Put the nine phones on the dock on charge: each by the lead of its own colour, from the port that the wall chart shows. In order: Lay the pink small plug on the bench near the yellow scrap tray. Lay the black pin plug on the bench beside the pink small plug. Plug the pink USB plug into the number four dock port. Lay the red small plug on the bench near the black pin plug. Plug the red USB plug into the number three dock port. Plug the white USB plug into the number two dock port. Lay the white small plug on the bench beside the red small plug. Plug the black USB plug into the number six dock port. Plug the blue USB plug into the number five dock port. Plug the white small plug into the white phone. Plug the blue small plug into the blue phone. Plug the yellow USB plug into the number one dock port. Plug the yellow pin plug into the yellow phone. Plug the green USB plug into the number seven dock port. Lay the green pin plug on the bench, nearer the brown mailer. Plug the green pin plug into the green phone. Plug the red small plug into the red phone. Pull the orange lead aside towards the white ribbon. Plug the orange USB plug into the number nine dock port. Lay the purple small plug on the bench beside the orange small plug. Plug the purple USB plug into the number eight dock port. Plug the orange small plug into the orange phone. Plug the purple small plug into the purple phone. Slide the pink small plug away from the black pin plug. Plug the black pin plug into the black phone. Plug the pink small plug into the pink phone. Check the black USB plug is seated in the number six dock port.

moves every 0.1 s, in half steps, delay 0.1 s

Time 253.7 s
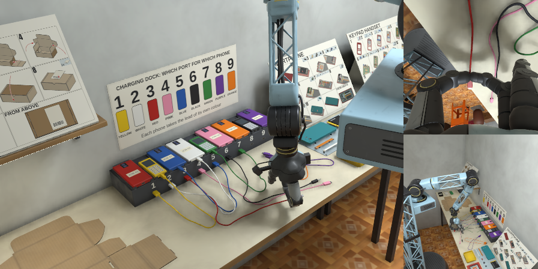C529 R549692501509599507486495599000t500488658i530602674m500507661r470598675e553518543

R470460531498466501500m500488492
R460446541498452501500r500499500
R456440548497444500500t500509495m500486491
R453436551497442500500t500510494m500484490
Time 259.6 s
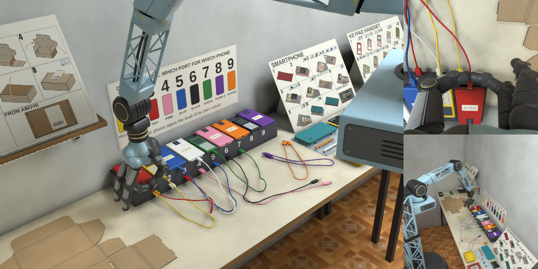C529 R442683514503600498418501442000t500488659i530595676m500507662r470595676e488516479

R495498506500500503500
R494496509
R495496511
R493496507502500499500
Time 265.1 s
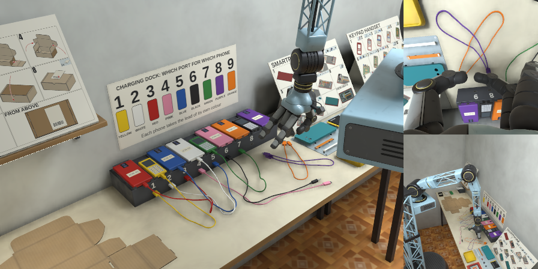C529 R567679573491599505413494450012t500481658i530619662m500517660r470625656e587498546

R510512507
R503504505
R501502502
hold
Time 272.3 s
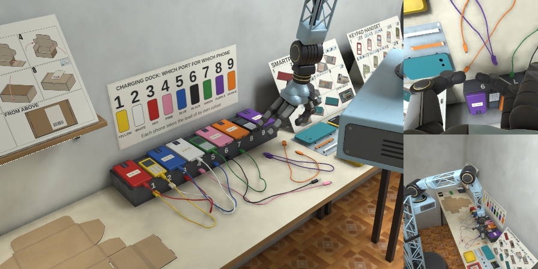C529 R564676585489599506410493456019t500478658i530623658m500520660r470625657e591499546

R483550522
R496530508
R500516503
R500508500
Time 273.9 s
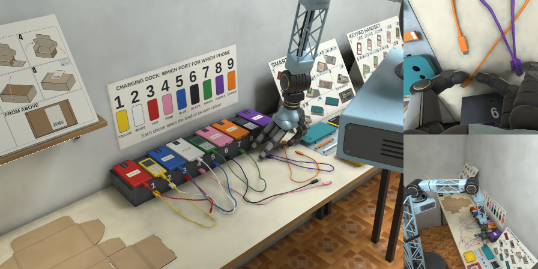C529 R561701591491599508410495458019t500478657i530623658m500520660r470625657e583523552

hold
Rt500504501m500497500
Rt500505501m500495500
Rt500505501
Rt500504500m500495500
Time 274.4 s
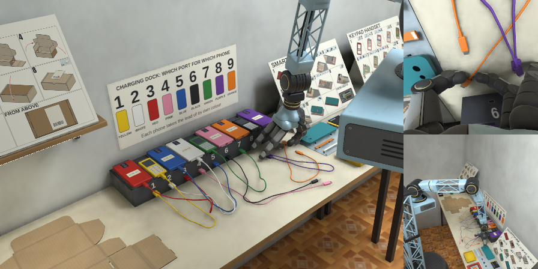C529 R561701591491599508410495458012t500482657i530623658m500517660r470625657e583523552

Rm500495500
Rt500503500m500495500
Rt500503500m500495500
Rt500503501m500495500
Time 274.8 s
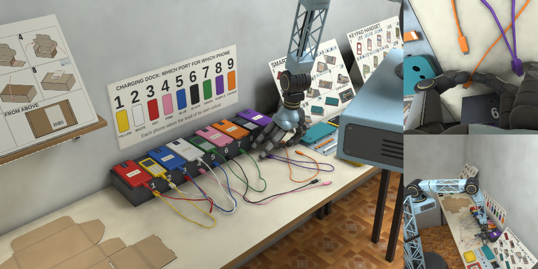C529 R561701591491599508410495458003t500485657i530623658m500511660r470625657e583523552

Rt500504501m500495500
Rm500495500
Rt500504500m500495500
Rt500502498i500501499m500495497
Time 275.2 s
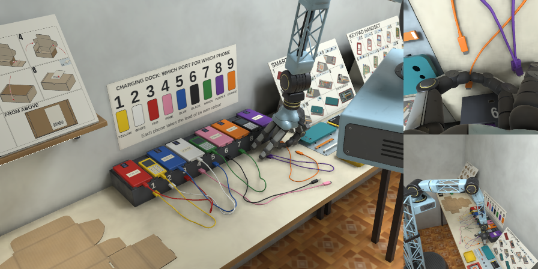C529 R561701591491599508410495458000t500488658i530623658m500507661r470625657e583523552

Rt500508495i500498502m500487491r500496503
Rt500513492i500494505m500479486r500493506
R499498498t500513492i500491507m500479486r500493506
R499488498t500510494i500492506m500483489r500492506
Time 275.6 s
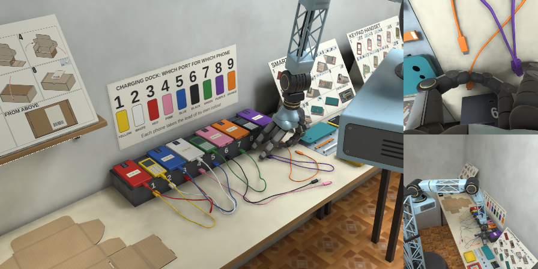C529 R561701591491599508410495458000t500488658i530620661m500506660r470621660e583523552

R500472500t500508495i500496503m500487492r500492506
R501460502t500506496m500490494r500492506
R500462500t500504498m500494497r500493505
R500474500i500505496r500498501
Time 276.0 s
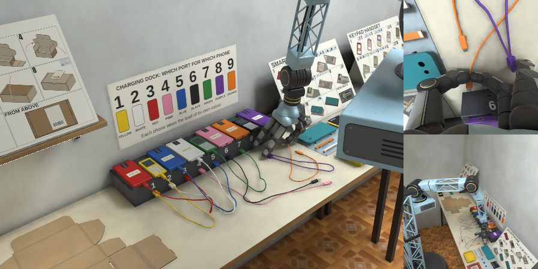C529 R561696591491599508410495458000t500488658i530609669m500506661r470612667e584518551

R500488500i500506496r500502498
Rm500493496r500502498
Rt500505497r500499500
Ri500502498m500492495r500496502
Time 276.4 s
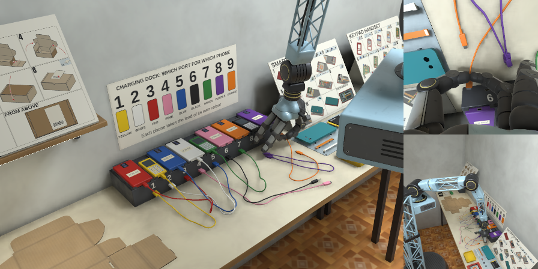C529 R561692591491599508410495458000t500488659i530612668m500507661r470610668e584515551

Rt500506496i500500499m500491494r500495503
Ri500499500m500490494r500494503
Rt500507496i500501499m500490493r500494504
R490496490497490500500i500502498m500489493r500494504e493494497
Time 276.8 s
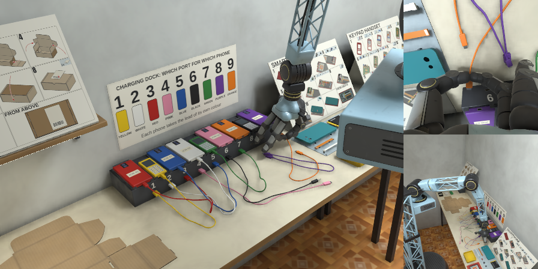C529 R561692591491599508410495458000t500488659i530607671m500506661r470604671e584515551

R474488474493470497500i500503498r500494503e489488495
R462494478493464497500t500506496m500490494e486500498
R459516497493474497500t500504498i500507495m500494496r500502499
R467526509494484499500i500509494r500509495
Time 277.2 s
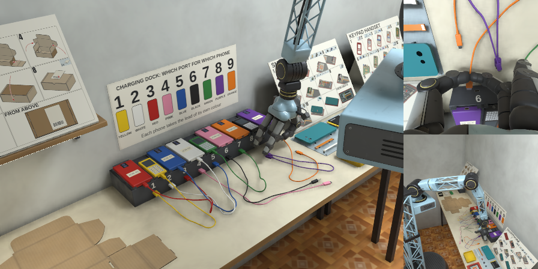C529 R556691587491600503418494443000t500488659i530606672m500506661r470598675e582514550

R481518508497492500500i500510493m500493496r500511494
R495506503t500505497m500492495r500509495
R498502501i500504497m500491495r500503498
R498502501t500506496i500499500m500490494r500497502
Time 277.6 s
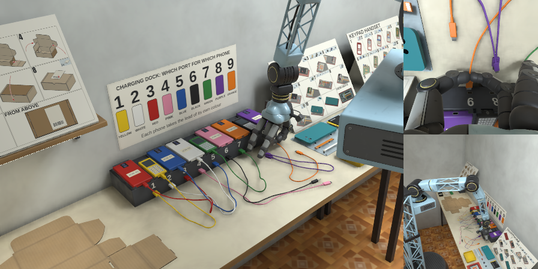C529 R551695589492600500423493437000t500488659i530614666m500507661r470608669e580520551

Ri500497502r500494504
Rt500507496i500496503m500489493r500492504
Ri500492505r500494503
Ri500493505r500494503
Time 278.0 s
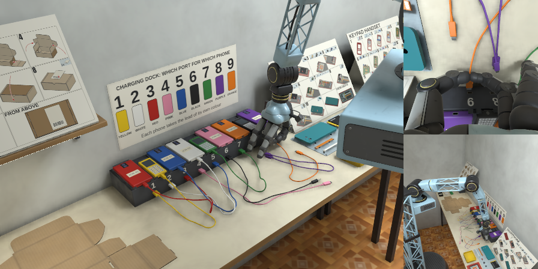C529 R551695589492600500423493437000t500488659i530613667m500507661r470603672e580520551

Rr500495502
Ri500496502r500495502
R495500503500498500500i500500499
R484500509503498500500i500501499
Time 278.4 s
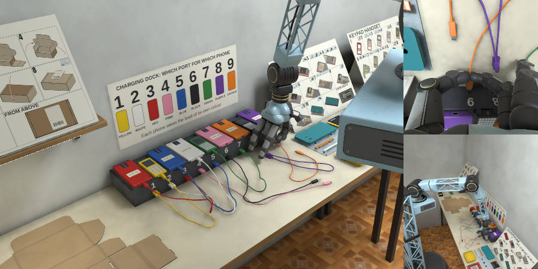C529 R551695589492600500423493437000t500488659i530605672m500507661r470596675e580520551

R482502513i500497502r500499501
R486504512502500499500i500493503
R491504511i500495503
R491502511i500497501
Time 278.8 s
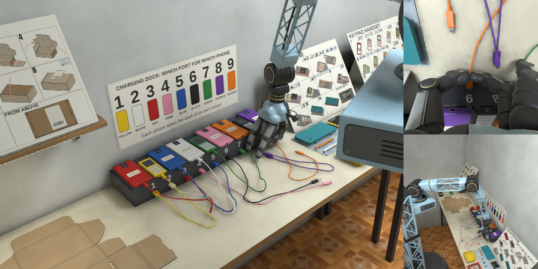C529 R548696591492600501423494436000t500488659i530602673m500507661r470595676e577521551

R489500513t500508495i500496501m500487492
R489498513t500509494i500497501m500485490
R490498510t500510493i500496501m500483489
Rt500512492i500498501m500481487
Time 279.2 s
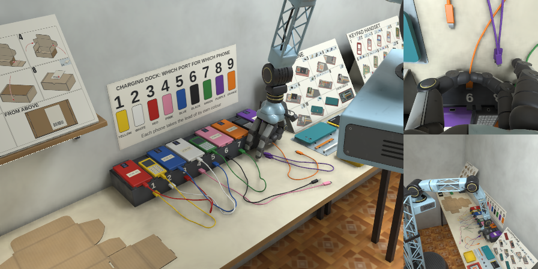C529 R547696593492600500423494436000t500488659i530597675m500507661r470595676e577523551

hold
Rt500510494i500502499m500484490r500503499
Rt500508495i500506497m500488492r500506497
Rt500505497i500510495m500491495r500510495
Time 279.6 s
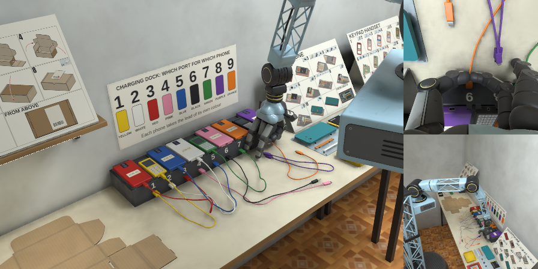C529 R547696593492600501423494436000t500488659i530597675m500507661r470597676e577523551

Rt500504497i500512494m500493496r500512493
R494496509498498504500i500512493r500512493
R489496513491494511500i500509494r500511493
R488496514489492513500i500506496r500511493
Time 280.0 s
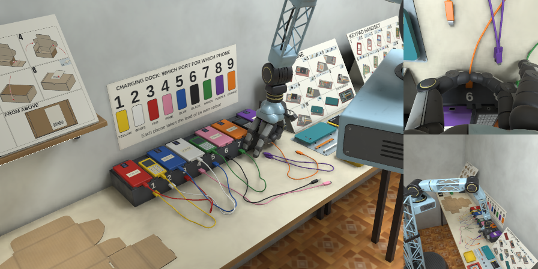C529 R547696593491600499424492436000t500487659i530609668m500507661r470603672e578523551

R489494513t500505497m500492495
Rt500506497r500507496
Ri500499501m500491494r500501499
hold
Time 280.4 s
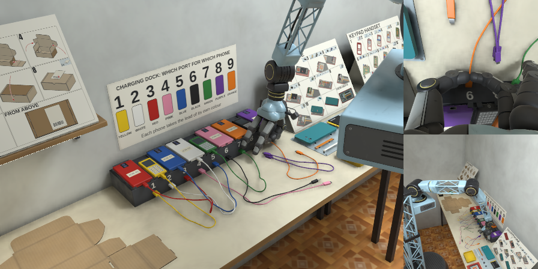C529 R546696593487599495426486434000t500487659i530614666m500507661r470614666e586526553

Rt500507496i500497502m500489494r500497502
hold
R493498507t500506496i500499500m500491494r500499501
R498500501t500500497i500506496m500499496r500505496
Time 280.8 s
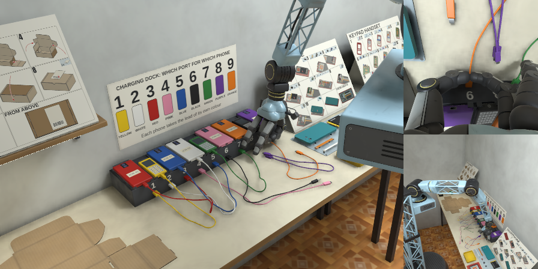C529 R546696593486599495426486434000t500487659i530611667m500507661r470611667e587526553

R500500497t500493500i500512491m500509499r500511491
R502498496t500491501i500512491m500512500r500512490
R505494494t500491501m500512501r500508494
R509490489499500498500t500495500m500506501r500504497
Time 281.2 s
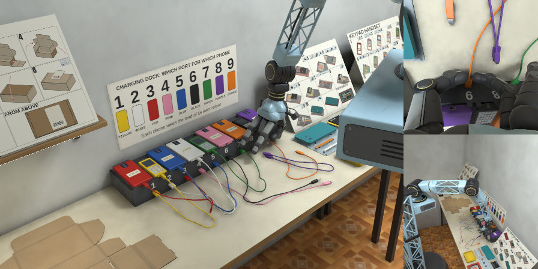C529 R547695593486599495426486434014t500480659i530624658m500517660r470623658e587525553

R513472484t500498499i500501499m500502500r500502499
R517446478
R514420475500498500500
R501404474503494500500
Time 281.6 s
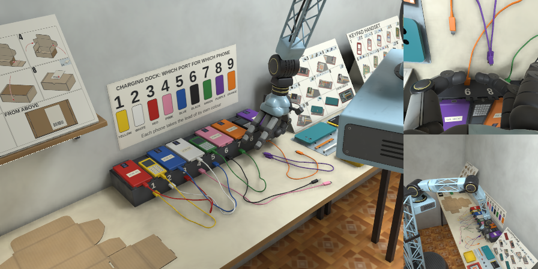C529 R550687589487599495426487434017t500479658i530623658m500519660r470625656e588517552

R483426463506488498500i500502498
R465476437512480496500
R462520436514482495500
R477538460508490497500
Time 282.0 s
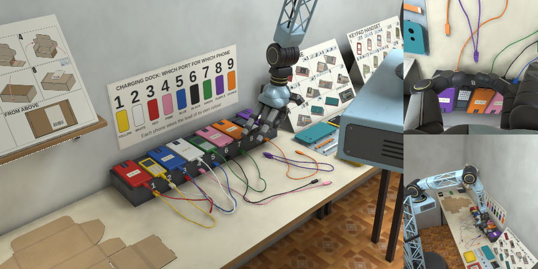C529 R545676579488599501434492426018t500478658i530623659m500519660r470625657e584501546

R491534484
R499522496
R498510497
hold
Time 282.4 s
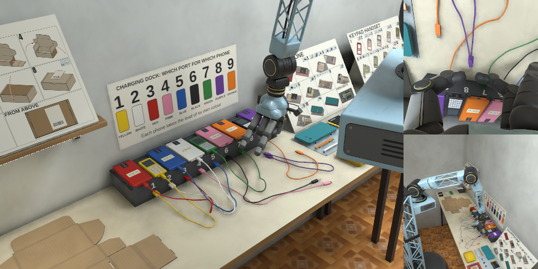C529 R544683575489599502435495424018t500478658i530623659m500519660r470625657e575504546

hold
hold
hold
hold
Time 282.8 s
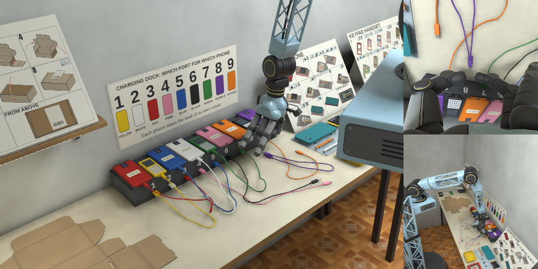C529 R543683575489599502435495424018t500478658i530623659m500519660r470625657e575505546

R513522494500484500500i500502498m500499499
R522544489501472502500t500502499i500501499m500496498r500499501
R516556491501480502500t500501500i500502498m500499500r500499500
R505554497t500501500i500502498m500499500
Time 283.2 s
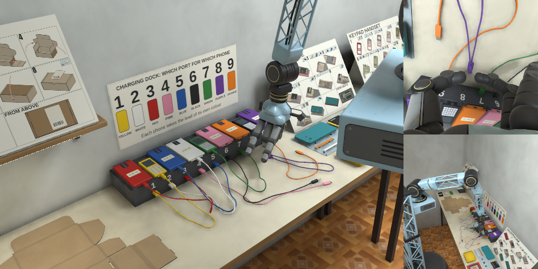C529 R546689574488599501445495416015t500479657i530622659m500517659r470625657e578509548

R499542496t500504499i500499500m500496498r500498502
R500526500t500501501i500503497m500500501r500503497
R503518500t500501500m500499500
R502516499t500500501i500508493m500502502r500505496
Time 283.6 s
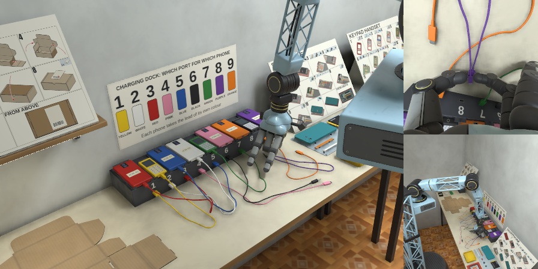C529 R546697574488599501446495416012t500481657i530619662m500515659r470621661e578517550

R499512498i500505496r500503497
R498508501i500504496r500504496
Ri500501499m500501500r500502498
hold
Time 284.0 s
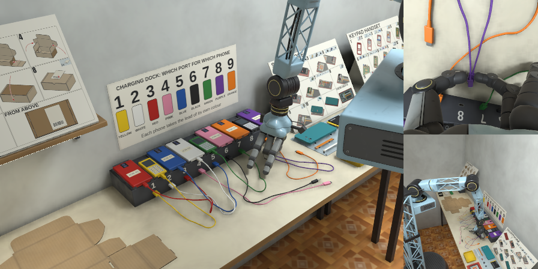C529 R546699574488599501446495416013t500481658i530625657m500517660r470625657e577520551

hold
R500498500t500502500m500498500
R500496500t500505500m500495500
Rt500505500m500495500
Rt500505500m500495500
